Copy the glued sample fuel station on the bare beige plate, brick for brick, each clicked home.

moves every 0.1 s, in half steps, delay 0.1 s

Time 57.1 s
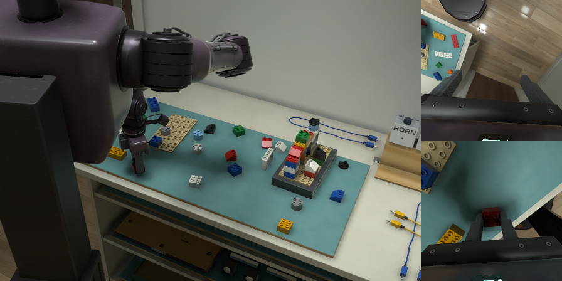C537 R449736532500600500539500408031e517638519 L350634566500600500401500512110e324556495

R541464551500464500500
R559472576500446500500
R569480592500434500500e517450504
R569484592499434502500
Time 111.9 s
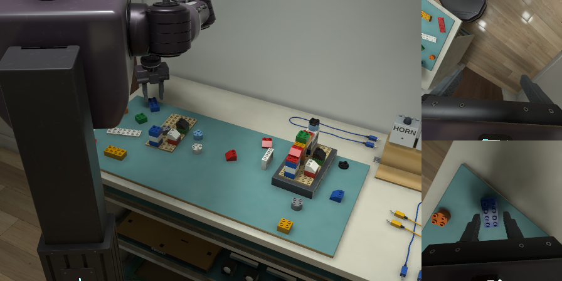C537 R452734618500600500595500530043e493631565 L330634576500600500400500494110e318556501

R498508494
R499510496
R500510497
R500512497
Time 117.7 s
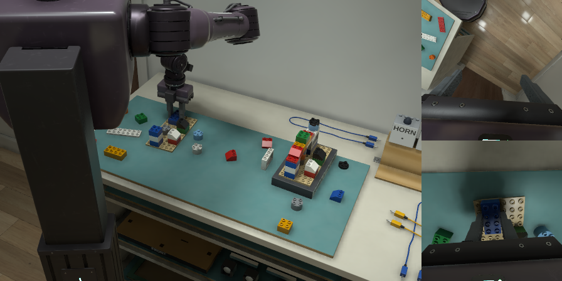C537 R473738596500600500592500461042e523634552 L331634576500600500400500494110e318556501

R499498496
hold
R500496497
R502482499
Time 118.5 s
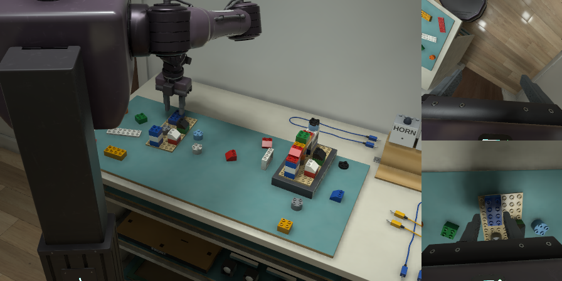C537 R472730596500600500592500462043e524631552 L331634576500600500400500494110e318556501

R424484521500490500500
R402496526500488500500
R390500530500486500500
R386500531500484500500
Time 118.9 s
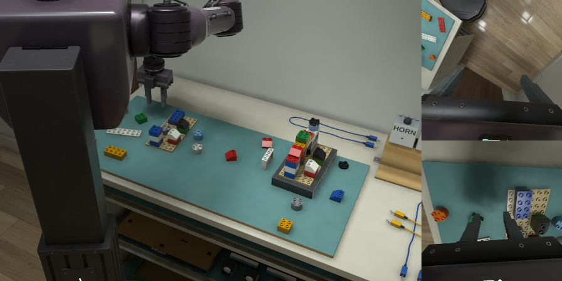C537 R450727603500600500595500470043e506632561 L331634576500600500400500494110e318556501

R389500529502484499500
R408506523502486499500
R430514518501490502500
R455526511
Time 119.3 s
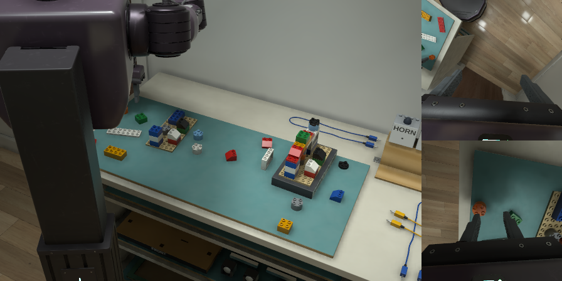C537 R429729609500600500598500480043e484633566 L330634576500600500400500494110e318556501

R478530505
R494520502
hold
hold
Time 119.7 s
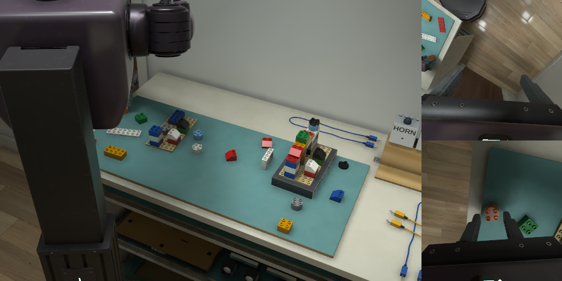C537 R426734610500600500598500481043e478636565 L330634576500600500400500494110e318556501

hold
hold
R500506497
R499516496500498500500
R501520494
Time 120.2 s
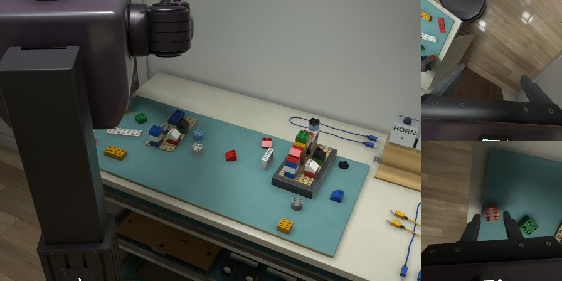C537 R426735610500600500598500481043e477636565 L330634576500600500400500494110e318556501

R503518497
R503514497
R502510496500500500460
R502504496500500500460
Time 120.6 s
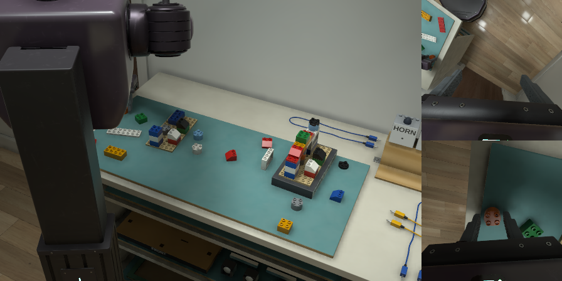C537 R426739610500600500598500481043e476638564 L330634576500600500400500494110e318556501

R503500497500500500460
hold
hold
R502496496502500499490
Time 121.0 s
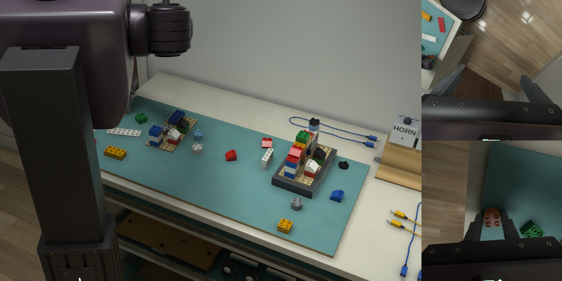C537 R426739610500600500598500481031e475638564 L330634576500600500400500494110e318556501

R502494496502500499490
R506478495500500500490
R512462490
R529458476500504500500e552476507
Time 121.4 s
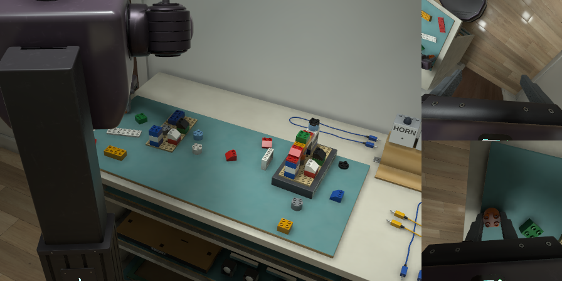C537 R426736609500600500598500481030e479636565 L330634576500600500400500494110e318556501

R550462460500508500500
R573468443498510501500
R588472431498514501500
R595472423498516501500
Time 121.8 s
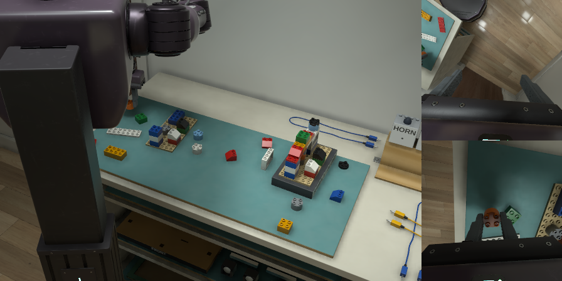C537 R438729600500600500597500475030e501633563 L330634576500600500400500494110e318556501

R596474422500516500500e604470466
R587480426499514498500e590464465
R575486436497512500500
R558502450497508500500
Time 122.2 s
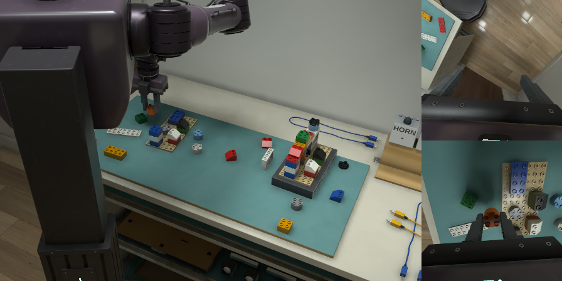C537 R458724584500600501593500464030e523627554 L331634576500600500400500494110e318556501

R543518465500506500500
R525530480500502500500
R509532492
R502518499
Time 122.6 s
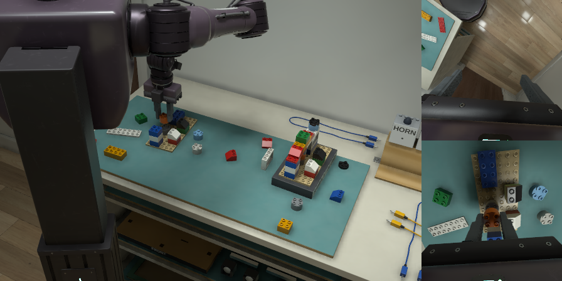C537 R466728577500600500592500461030e527629550 L331634576500600500400500494110e318556501

R499504498
hold
hold
R500508500
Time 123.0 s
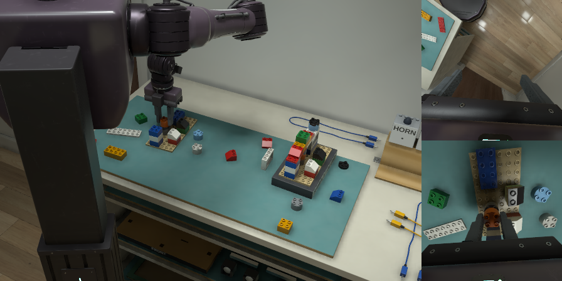C537 R466730577500600500592500461030e527630550 L330634576500600500400500494110e318556501

R500518503
R502514499
hold
R503498497
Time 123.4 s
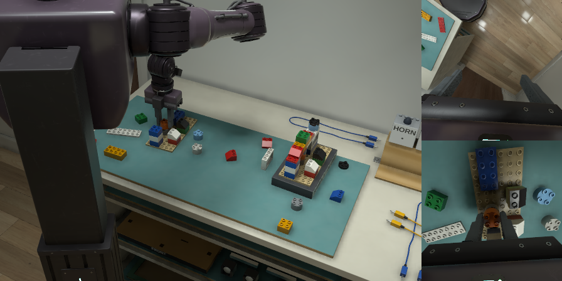C537 R466732578500600500592500461030e527631550 L331634576500600500400500494110e318556501

R503498500
R500498500
R497498497
R499500496
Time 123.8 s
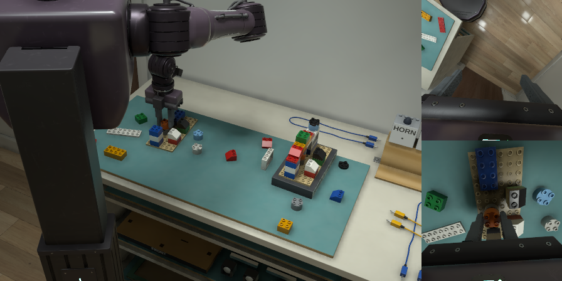C537 R466732578500600500592500461030e527631550 L331634576500600500400500494110e318556501

R500504497
R503512497
R503518497
R503520497
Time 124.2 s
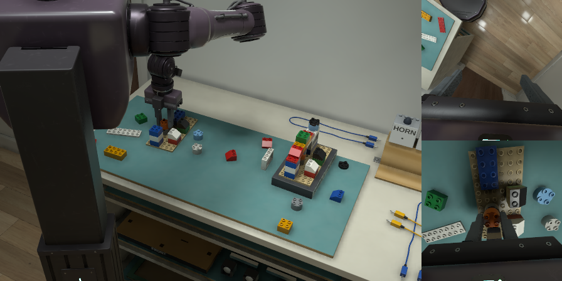C537 R466732578500600500592500461030e526631550 L330634576500600500400500494110e318556501

hold
hold
R503508497
R502498499
